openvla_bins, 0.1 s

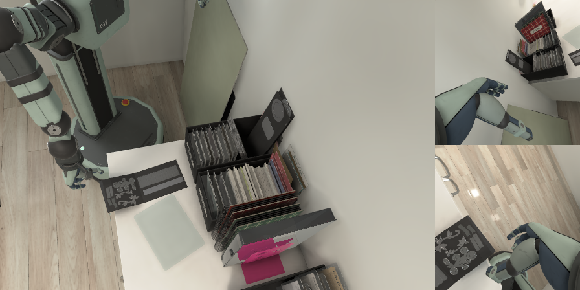R -390 106 983, 41 21 89, -78 59 22, 44, tips 13 -1 103, 13 74 101, 5 37 62, -8 34 55. L -85 -436 939, -12 49 86, -87 -48 15, 81, tips 13 10 103, 18 -89 104, 3 -89 105, -11 -90 102. Camera 1031, 12 -49 -86

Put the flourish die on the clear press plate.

130 128 129 124 119 119 102 128 130 126 128 127 127 128 128 128 128 128 128 128 128 128 128 128 128 255 128 128 128 128 128 128 128 128 128 128 128 128
